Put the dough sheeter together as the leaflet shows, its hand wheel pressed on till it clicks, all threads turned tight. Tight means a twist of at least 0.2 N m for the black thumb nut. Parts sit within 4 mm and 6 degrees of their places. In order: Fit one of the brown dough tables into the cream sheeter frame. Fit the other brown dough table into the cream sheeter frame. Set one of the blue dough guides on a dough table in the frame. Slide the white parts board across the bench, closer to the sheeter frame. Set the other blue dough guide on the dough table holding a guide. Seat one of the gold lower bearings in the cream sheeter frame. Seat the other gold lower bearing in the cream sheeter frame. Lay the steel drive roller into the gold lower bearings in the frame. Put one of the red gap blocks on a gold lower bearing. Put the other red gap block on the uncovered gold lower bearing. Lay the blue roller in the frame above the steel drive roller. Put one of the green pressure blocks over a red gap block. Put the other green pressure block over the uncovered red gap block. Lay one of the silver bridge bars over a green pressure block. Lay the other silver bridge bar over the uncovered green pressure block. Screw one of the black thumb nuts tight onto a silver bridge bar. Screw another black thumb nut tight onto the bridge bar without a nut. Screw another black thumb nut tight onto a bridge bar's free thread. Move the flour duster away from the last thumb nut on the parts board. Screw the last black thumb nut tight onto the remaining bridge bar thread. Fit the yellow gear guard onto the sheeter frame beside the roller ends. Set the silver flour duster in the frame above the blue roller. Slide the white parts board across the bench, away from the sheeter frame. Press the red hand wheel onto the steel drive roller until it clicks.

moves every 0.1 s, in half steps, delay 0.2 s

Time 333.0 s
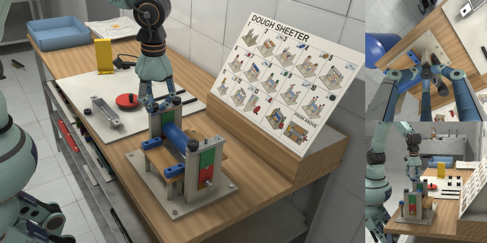C534 R486616438500600500581500559020t500483646i517509646m485509646e408518452

R501498503500612500500
R502498501500614500500t500523486
R502498501498612499500
R502498501498610499500
R504500501500612500500i468488479m528484480
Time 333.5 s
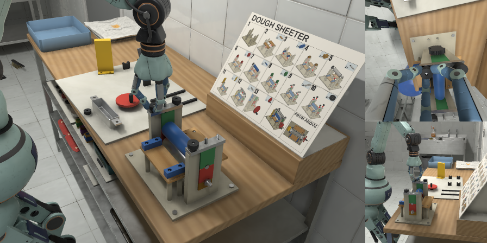C534 R485616438500600500595500470019t500483646i517508646m485508646e407518452

R506500502500612500500i466492478m524481480
R506498502497582501500
R504498500497542501500
R504498500500520500500i469485479m528484480
R503498499501514498500
